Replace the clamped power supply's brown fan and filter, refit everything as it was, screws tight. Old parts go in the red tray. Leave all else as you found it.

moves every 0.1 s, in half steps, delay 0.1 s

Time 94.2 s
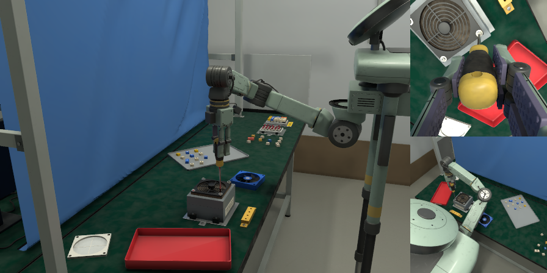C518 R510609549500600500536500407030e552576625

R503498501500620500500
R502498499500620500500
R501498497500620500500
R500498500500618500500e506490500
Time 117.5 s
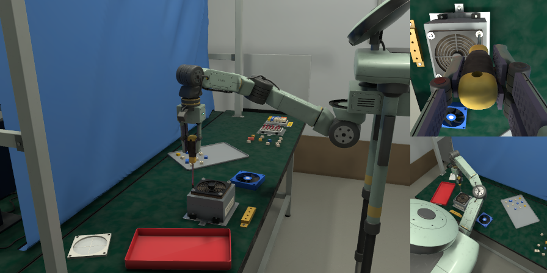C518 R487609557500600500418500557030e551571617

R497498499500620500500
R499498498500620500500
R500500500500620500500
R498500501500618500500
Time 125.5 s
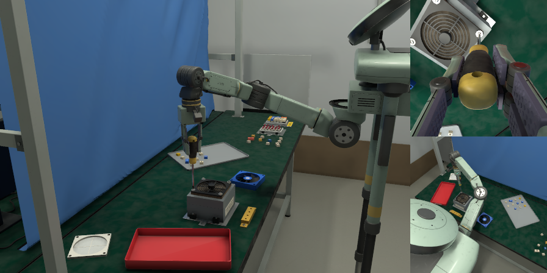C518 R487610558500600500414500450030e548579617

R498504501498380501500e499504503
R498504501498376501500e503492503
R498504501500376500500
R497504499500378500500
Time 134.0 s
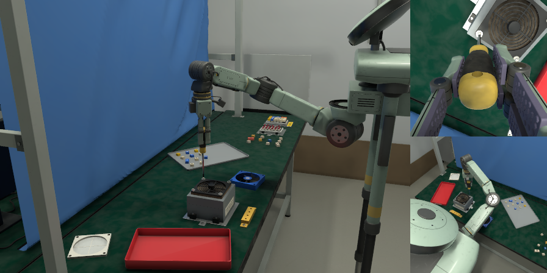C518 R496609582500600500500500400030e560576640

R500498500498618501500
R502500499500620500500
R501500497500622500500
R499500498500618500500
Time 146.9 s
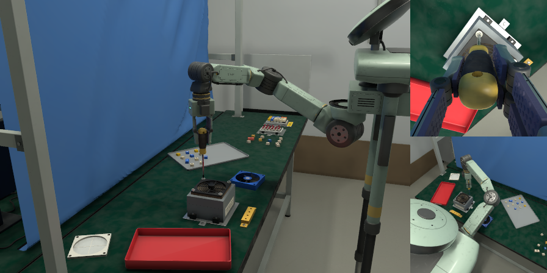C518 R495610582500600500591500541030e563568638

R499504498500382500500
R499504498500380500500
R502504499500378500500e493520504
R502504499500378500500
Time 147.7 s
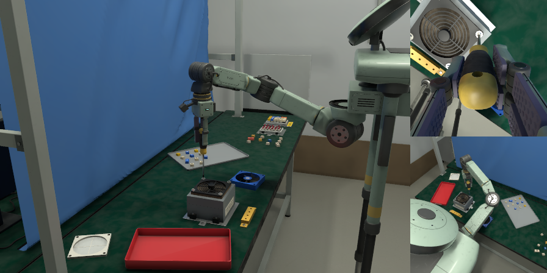C518 R496610582500600500443500582030e559578639

R503504501500378500500e501498502
R501504502499376498500
R501504502499378498500e500498500
R501504502500378500500
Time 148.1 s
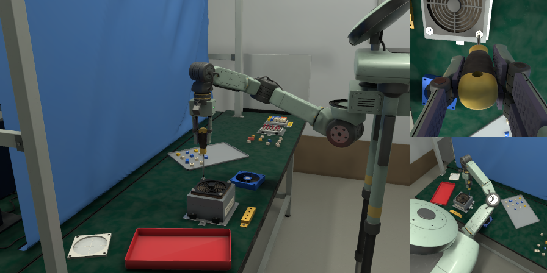C518 R496610582500600500400500506030e559577640

R503504501500380500500
R500504500502380499500e499500498
R498504501501378497500e503490497
R499504503499378498500
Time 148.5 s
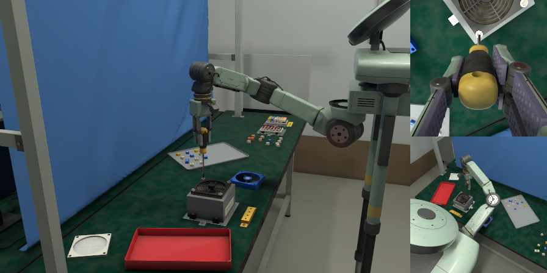C518 R496610582500600500432500427030e559577640

R499504503500378500500e501500502
R498504501500380500500e502494499
R498504501502378499500
R498504501502386499500
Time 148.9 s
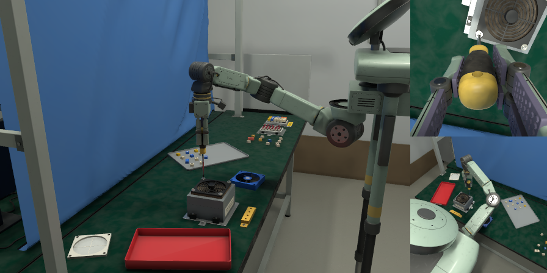C518 R496610582500600500514500401030e559578640

R498504501500428500500
R500504500500472500500
hold
hold
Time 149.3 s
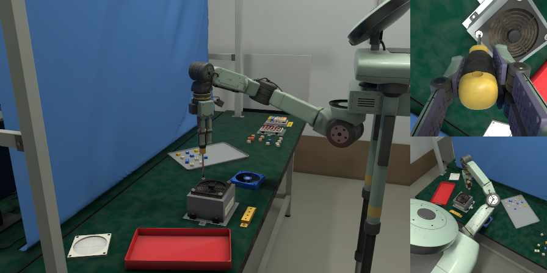C518 R496610582500600500544500410030e558579640

R498496501
R498492501499506498500
R500490500500544500500
R502494499500588500500
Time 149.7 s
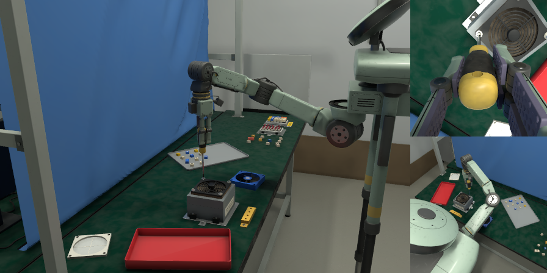C518 R495609582500600500533500405030e559578639

R502498499500610500500
R502500499500610500500
R502500499500612500500
R502500499500612500500
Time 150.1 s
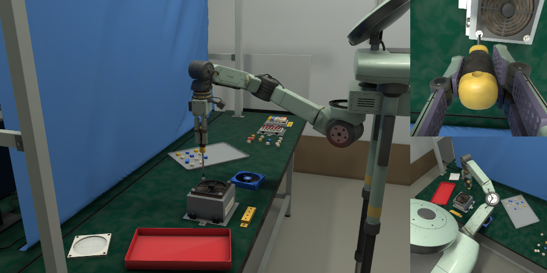C518 R496609582500600500453500412030e561574639

R501500497500610500500
R500500500500612500500
R500498500500612500500
R500498500500612500500e508484497
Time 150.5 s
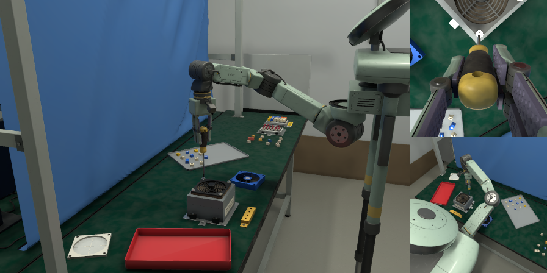C518 R496609582500600500403500474030e563569639

R499498498500612500500e504492499
R499500498500610500500e502496499
R499500498500612500500e498504501
R499500498500614500500
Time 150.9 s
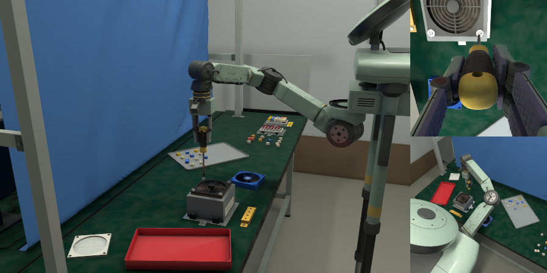C518 R496609582500600500416500554030e563568638

R497500499500612500500e501498497
R498498501501602502500e497502499
R500506500500564500500
R500510500500516500500
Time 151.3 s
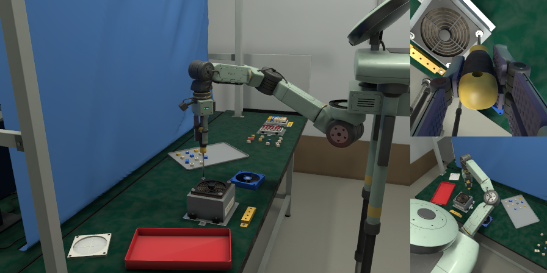C518 R496609582500600500469500595030e563568638

R500510500500458500500
R502504499500412500500
R503504501500392500500
R501504502499388498500e493520504
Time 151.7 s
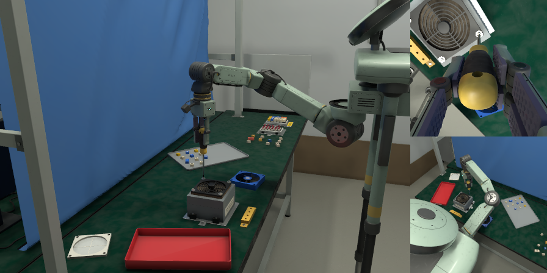C518 R496610582499600500427499569030e562571639

R501504502499386498500
R500504500500386500500
R501504502500386500500
R501504502499388498500
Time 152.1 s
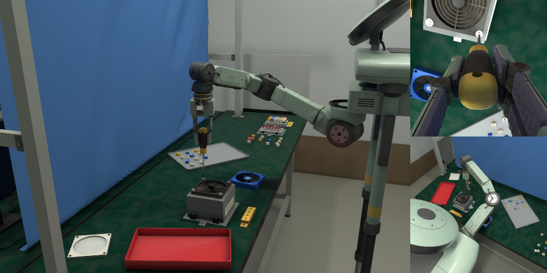C518 R496610582499600500400499493030e560576640

R501504502499386498500
R501504502500384500500e498504501
R498504501500388500500e502492499
R498504501500386500500
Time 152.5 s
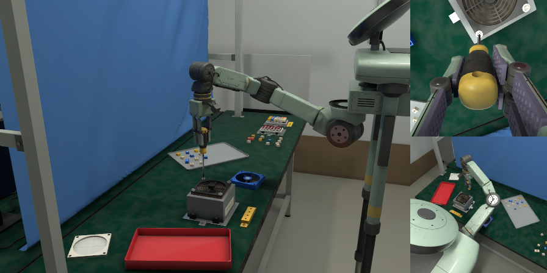C518 R496610582500600500438499421030e560577640

R498504501502388499500e496510499
R498504501502388499500e501496497
R498504501500386500500
R498504501500392500500
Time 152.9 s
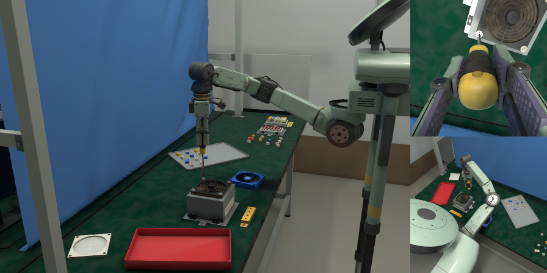C518 R496610582500600500516500401030e559578640

R498504501500432500500
hold
hold
hold
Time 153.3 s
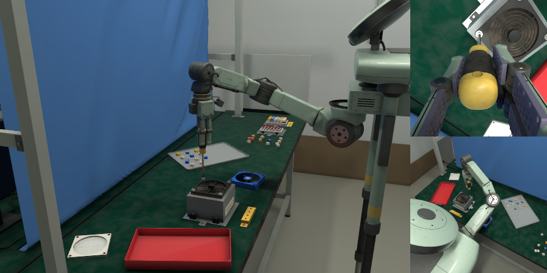C518 R496610582500600500544500410030e559579640

R500488500
R501474504501502497500
R504470526502522499500
R510478556504546501500
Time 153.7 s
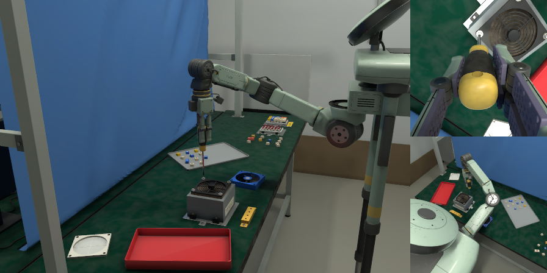C518 R496606584500600501538500408030e559577640

R515494583504570501500
R518508599506584500500
R520520603506588500500
R520526603507590502500e555490551
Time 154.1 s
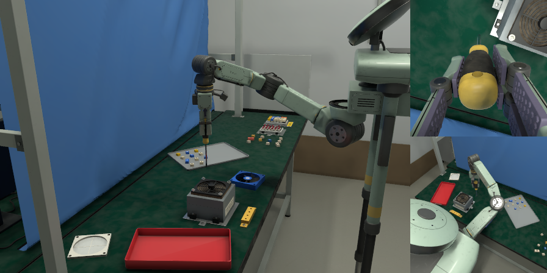C518 R500607604501600504481504402030e569575650

R520532605509592503500
R521534607509590503500
R518538604508588506500
R518544606509590508500
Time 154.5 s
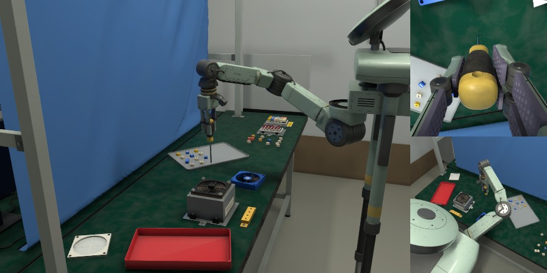C518 R504615627503600509424508435030e581574660

R520548605509590509500
R520552605509590509500
R519558601509586509500
R516562594509580509500
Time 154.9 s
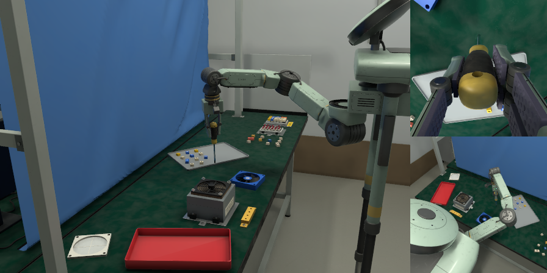C518 R508626650504599514400504497030e591576667

R512556568509558508500
R508542537506534504500
R503522516
R501508504501504502500
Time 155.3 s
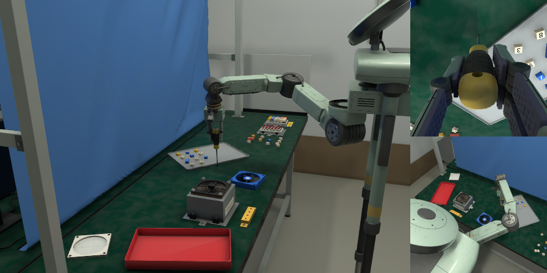C518 R510636660505598517404500527030e595579670

hold
R499498498500500500500
R500500500500500500509
R499506498
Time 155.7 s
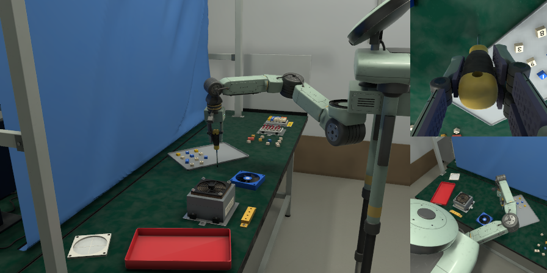C518 R510636660504598517404500527030e595579670

R498514494
R494514481497498499500
R491514467496500499500
R488522451494500500500
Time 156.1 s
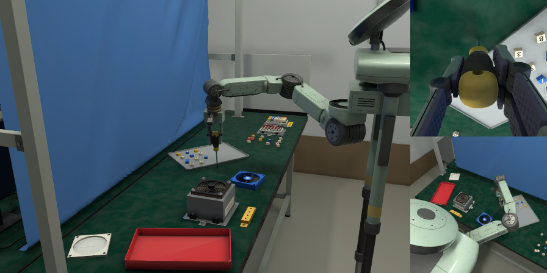C518 R508638656504599516404499527031e593580670

R484532440492500501500
R482546432490500501500
R481556430490500501500
R483566436490500501500
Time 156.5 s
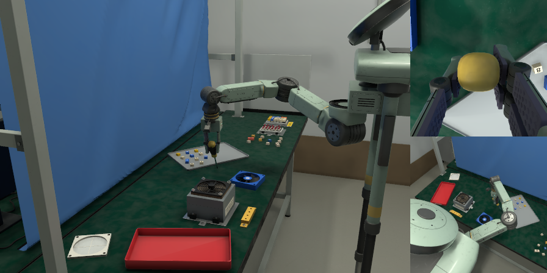C518 R505646642503599510404500527031e587585669

R485572444489500504500
R489580453489500504500
R490578463491500503500
R494568475492500503500
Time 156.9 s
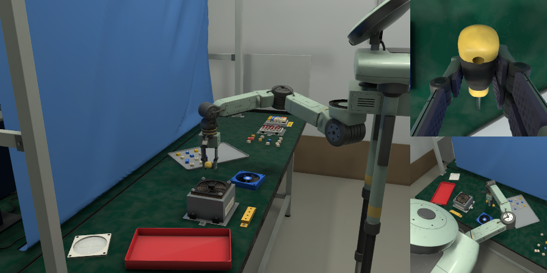C518 R502663632501600503404500527031e583595668

R495550485494500502500
R498526494
hold
hold
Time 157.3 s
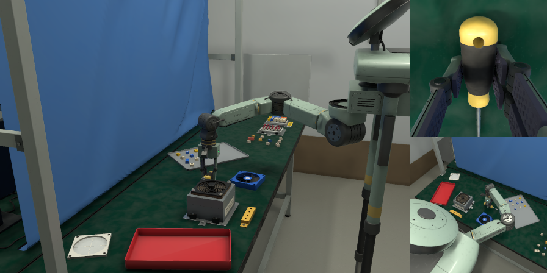C518 R501670630500600500404500527030e582599669

hold
hold
hold
R500498500
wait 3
R500500500
R500504500
R500508500
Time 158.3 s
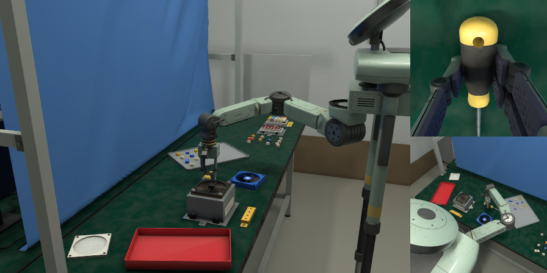C518 R501669630500600500404500527030e582599669

R499510498
R499510498
R499510498
R499506498
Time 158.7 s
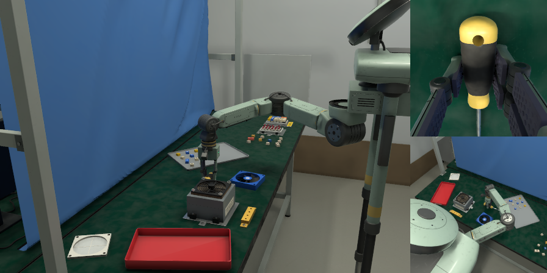C518 R501672630500600500404500527031e582600669

hold
R500500500
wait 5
R500500500500500500514
hold
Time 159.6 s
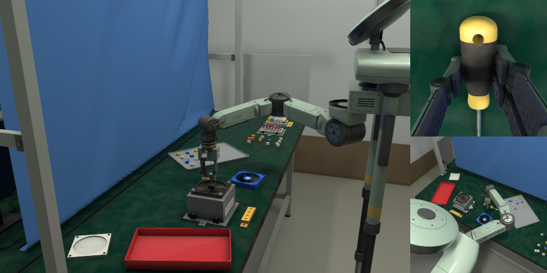C518 R501672630500600500404500527030e582600669

hold
hold
hold
hold
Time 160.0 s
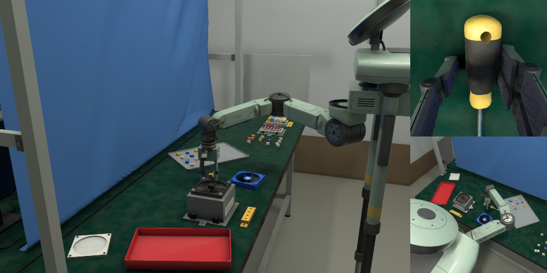C518 R501672630500600500404500527044e582600669

hold
hold
R500474500
R500448494
R496426470500502500500
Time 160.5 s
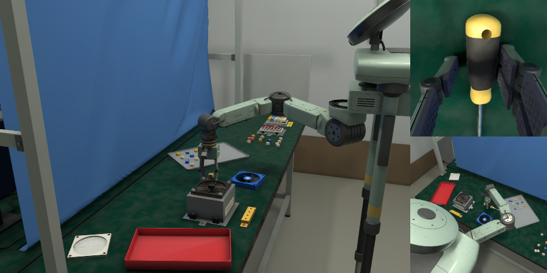C518 R501667629500600500404500527044e582597668

R493418441500504500500
R490420419500506500500
R489424404500506500500
R487432397500506500500
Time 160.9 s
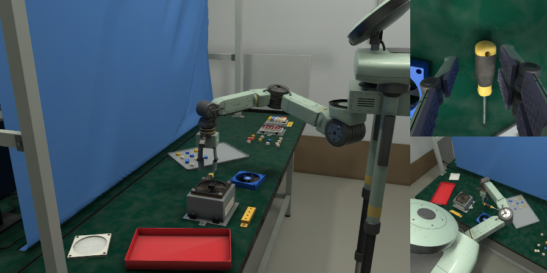C518 R499650613500600500405500530045e576588662

R485434393499506498500
R487440397499504498500
R489450403498504501500
R492466420498504501500
